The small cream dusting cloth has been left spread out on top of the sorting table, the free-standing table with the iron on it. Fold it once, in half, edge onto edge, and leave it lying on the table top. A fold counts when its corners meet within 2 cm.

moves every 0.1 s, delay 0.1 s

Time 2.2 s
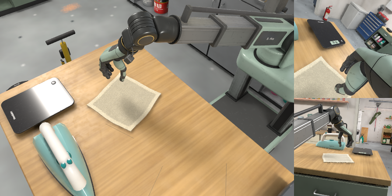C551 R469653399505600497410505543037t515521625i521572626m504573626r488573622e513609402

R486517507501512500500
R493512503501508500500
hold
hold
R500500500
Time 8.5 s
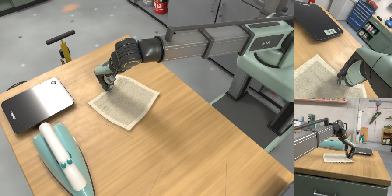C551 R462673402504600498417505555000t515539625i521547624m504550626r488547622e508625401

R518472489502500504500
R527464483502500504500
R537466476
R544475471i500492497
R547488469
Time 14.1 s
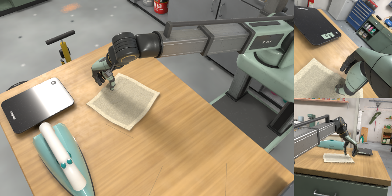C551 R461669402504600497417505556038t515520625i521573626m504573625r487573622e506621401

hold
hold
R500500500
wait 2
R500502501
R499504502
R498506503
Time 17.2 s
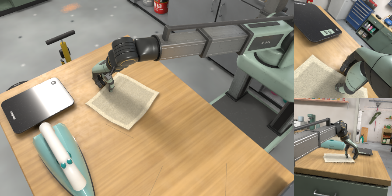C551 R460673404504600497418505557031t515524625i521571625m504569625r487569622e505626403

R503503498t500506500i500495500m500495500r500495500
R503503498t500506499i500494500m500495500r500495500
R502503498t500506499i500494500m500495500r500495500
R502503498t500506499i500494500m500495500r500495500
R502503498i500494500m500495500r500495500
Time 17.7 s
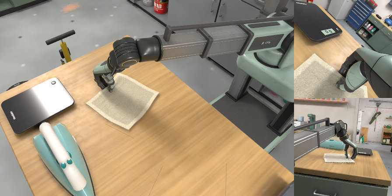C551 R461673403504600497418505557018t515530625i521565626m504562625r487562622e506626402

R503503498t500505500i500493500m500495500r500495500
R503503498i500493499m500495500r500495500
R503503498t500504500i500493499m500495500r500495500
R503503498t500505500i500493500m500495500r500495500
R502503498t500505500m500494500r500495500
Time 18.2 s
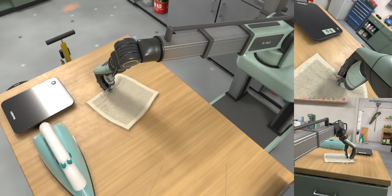C551 R462673402504600497418505557004t515536624i521556626m504554626r487554622e507626401

Rt500505500i500492499m500494500r500494500
Rt500503499i499494498m500497499
R501504499t500510497i499490497m501495498
Rt501516495i498487496m501494497
Rt501519494i498485495m501493497
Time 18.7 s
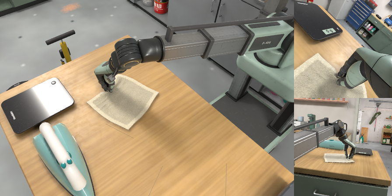C551 R462673402504600497418505557002t515536625i522554627m504552627r487547622e508626401

hold
Rm500493496
hold
R501502499
R504494497501500501500
R509484494502500503500
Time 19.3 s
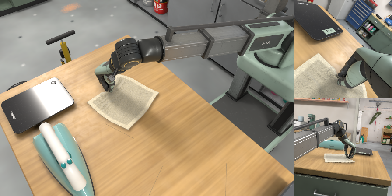C551 R463673402504600497418505557001t515537625i520553626m503552626r487547622e508625401

R518472488503500504500
R527464482503500504500
R536466475
R543475471
R547488468
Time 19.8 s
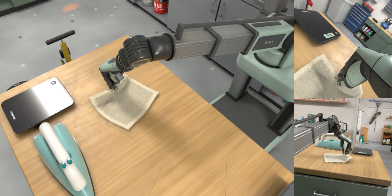C551 R471663396500600500418500557001t514536625i520552626m503552626r487547622e519617394

R547500469
R540507473
R531509479
R519507487
hold
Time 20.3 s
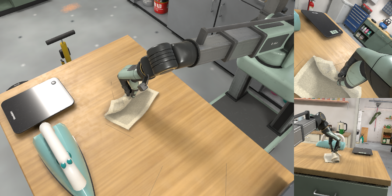C551 R486663386499600500418500557001t514536625i520552626m503552626r487547622e531618387

hold
hold
hold
hold
hold
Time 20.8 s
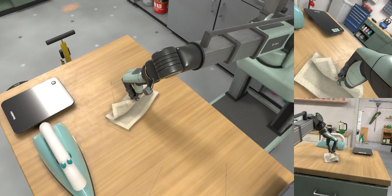C551 R488664384500600500418500557001t514536625i520552626m503552626r487547622e533619386

R504506498
R509513495500499500500
R512519494
R511520494
R507514496
hold
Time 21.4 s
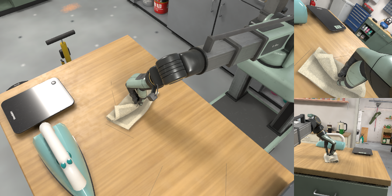C551 R492669383500600500417500556001t514536626i520552626m503552626r487547622e536624385

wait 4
R500500500
Rt502516495i500490497m501496498r500503500
Rt501502498i501504500m501508500r499511501
Rt501487499i501518501m501518500r499522502
Rt500481499i500521500m500523500r500522500
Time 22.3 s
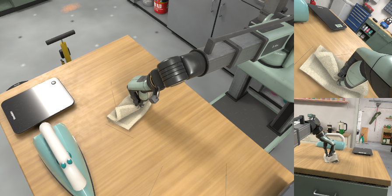C551 R492670382500600500417500556004t515536625i521555626m504555626r487553622e537625385

Rt500481499i500519499m500516499
Rt500490499i500511498m500509499r501509498
Rt500497500r501507499
Ri500502500r500505500
hold
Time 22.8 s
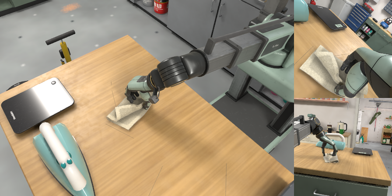C551 R492670382500600500417500556044t515517624i521576625m504576625r488574621e537625385

hold
R500499499i500499500
R501498499
R503496498
R504492497
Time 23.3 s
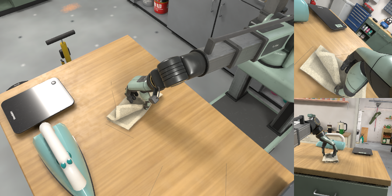C551 R492670382500600500417500556044t515517624i521576625m504576625r487577622e537625384

R505486497
R504479497
R502471499
R500465500
R499462501
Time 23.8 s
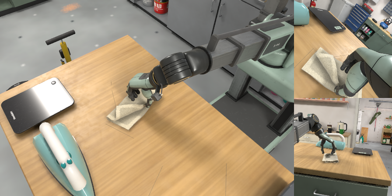C551 R494665381500600500417500556044t515517624i521576625m504576625r487577622e538620383

R498463501
R498468501
R498475501
R498483501
hold
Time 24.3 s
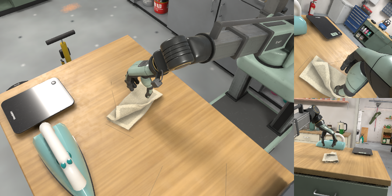C551 R493651381500600500417500556044t515517624i521576625m504576625r487577622e537608383

hold
hold
hold
R498502501499503499500
R496504502498506497500
R493509502496511495500
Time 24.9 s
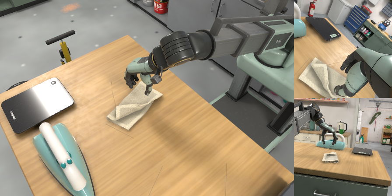C551 R493649382500600500417500556044t515517624i521576625m504576625r487577622e537607383

R490512502494516493500
R489516502493519492500
R489518502492520491500
R490521501492520491500
R491523499491520492500
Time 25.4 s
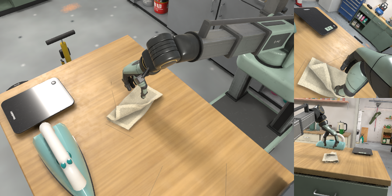C551 R490655382508599490432513573044t515517624i521576625m504576625r487577622e525609383

R492527496491519493500
R494528495491519493500
R496527494492516494500
R498523494493512495500
R500515492495508498500
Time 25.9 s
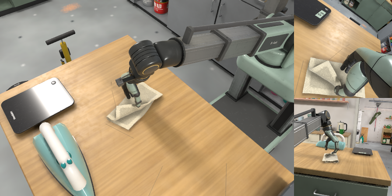C551 R488665380513596476454527584044t515517624i521576625m504576625r487577622e517616384

R502509490497504499500
R504504487
R505501484
R505499483
R505498484
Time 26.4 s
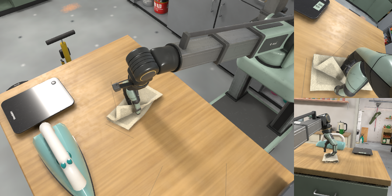C551 R489668375513595472458531585044t515517624i521576625m504576625r487577622e517617380

R504498486
R504498489
R503499492
hold
hold
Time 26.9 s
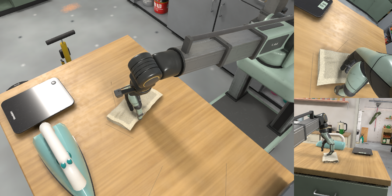C551 R490668371513595472458531585044t515517624i521576625m504576625r487577622e518617377

hold
hold
R503495502501498500500
R508491505502495501500
R516485509503490501500
R524482512504486502500
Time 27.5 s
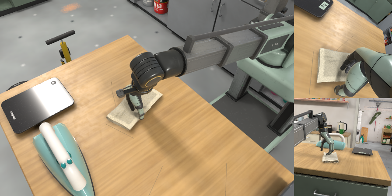C551 R492666371514596474455529584044t515517624i521576625m504576625r487577622e521615377

R530484515505483503500
R536489516505481504500
R540497517505480504500
R543503517505480505500
R544509517505481505500
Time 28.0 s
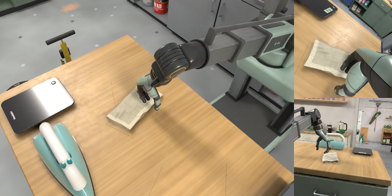C551 R504662377515597483436523574044t515517624i521576625m504576625r487577622e534613381

R545513517505482505500
R540518516504484504500
R532521515503486503500
R519521513502490502500
R509519509501493501500
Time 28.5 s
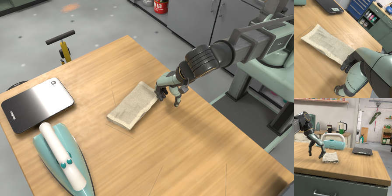C551 R520669384512599492420514558044t515517624i521576625m504576625r487577622e557622391

R500513507
R495507506
R492502506
R491501506
R490500506
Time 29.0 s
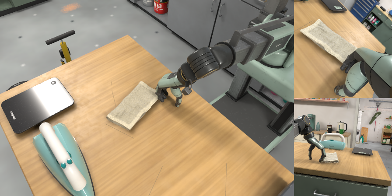C551 R519672386511599492418514555044t515517624i521576625m504576625r487577622e557625393

R490500506
R491500506
R492500505i500501500
R493500504
R494500503
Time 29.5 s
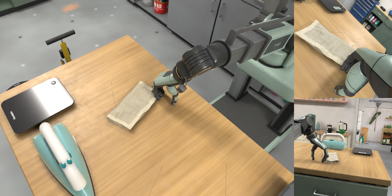C551 R516672388511599492418514555044t515517624i521576625m504576625r487577622e554625395

hold
R497500502
hold
hold
hold
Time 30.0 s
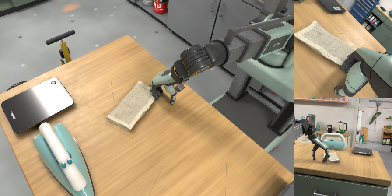C551 R515672389511599492418514555044t515517624i521576625m504576625r487577622e553625395

Ri500502500
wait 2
R501499499
R503498497
R505495496
R505490496i500499500
R500477496501500501500
R493464495502500503500
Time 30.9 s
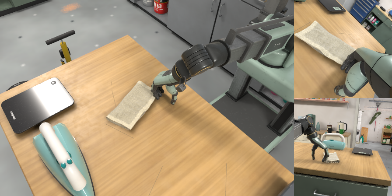C551 R516671388511599492418514555044t515517624i521577625m504576625r487577622e554623394

R481456495503500504500
R470456495503500505500
R458461497504500506500
R450468498504500507500
R451476499504500506500
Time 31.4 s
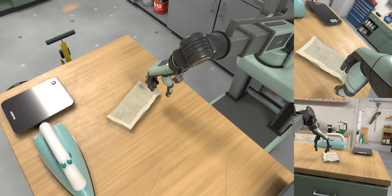C551 R507656387506600496417507556044t515517624i521576625m504576625r487577622e546611390

R457483500504500505500
R471490500
R484495500
hold
hold
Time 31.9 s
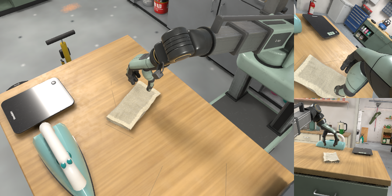C551 R494650387501600500417500556044t515517624i521576625m504576625r487577622e538608388

hold
hold
hold
hold
hold
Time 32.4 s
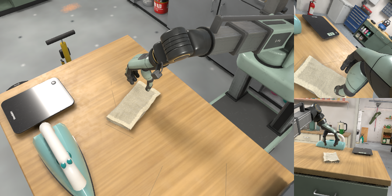C551 R494650387500600500417500556044t515517624i521576625m504576625r487577622e538608388

hold
hold
hold
hold
hold
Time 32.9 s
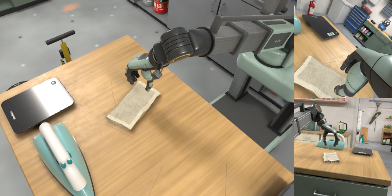C551 R494650387500600500417500556044t515517624i521576625m504576625r487577622e538608388

done
